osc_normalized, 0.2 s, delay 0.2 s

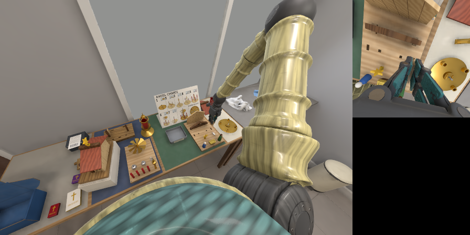R 546 -635 104, 1 0 -100, -9 -100 0, 7. Base. Camera 120 -43 824, 60 -35 -72, -50 -86 0

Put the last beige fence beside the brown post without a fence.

[0.154, 0.262, 0.186, 0.000, 0.000, 0.000, 1.00, 0.000, 0.000, 0.000]
